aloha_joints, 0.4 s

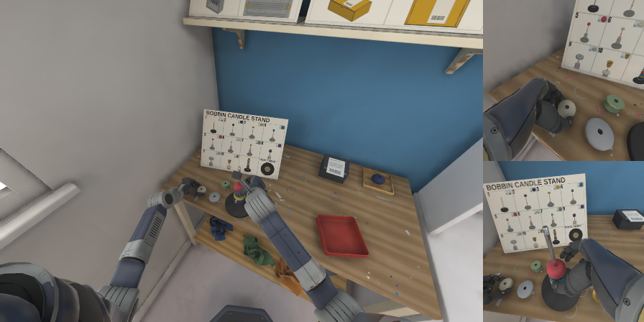R joints -5 20 -36 92 -17 -65 91, 542 45 135, 33 55 -77, 85 -52 0, 52, tips 15 13 124, 24 80 125, 7 80 125, -10 40 66, -21 39 59. L joints 53 23 -52 68 43 -34 23, 602 252 14, 31 -57 -76, -88 -48 0, 22, tips 16 -20 124, 15 -71 126, 7 -45 62, -10 -43 56, -22 -42 51. Torso joints 601. Base. Camera 114 9 706, 71 7 -70, 10 -100 0
[0.916, 0.404, -0.907, 1.188, 0.744, -0.602, 0.406, 0.23, 0.016, -0.020, 0.124, 0.015, -0.071, 0.126, 0.007, -0.045, 0.062, -0.010, -0.043, 0.056, -0.022, -0.042, 0.051, -0.087, 0.349, -0.633, 1.606, -0.305, -1.126, 1.586, 0.54, 0.015, 0.013, 0.124, 0.024, 0.080, 0.125, 0.007, 0.080, 0.125, -0.010, 0.040, 0.066, -0.021, 0.039, 0.059, 0.601, 0.000, 0.000, 0.000]

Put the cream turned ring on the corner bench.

[0.915, 0.403, -0.907, 1.186, 0.744, -0.602, 0.407, 0.31, 0.016, -0.016, 0.125, 0.015, -0.076, 0.126, 0.007, -0.044, 0.063, -0.010, -0.043, 0.056, -0.022, -0.042, 0.051, -0.117, 0.385, -0.633, 1.557, -0.307, -1.122, 1.620, 0.50, 0.015, 0.015, 0.124, 0.024, 0.078, 0.125, 0.007, 0.078, 0.125, -0.010, 0.041, 0.066, -0.021, 0.039, 0.059, 0.601, 0.000, 0.000, 0.000]
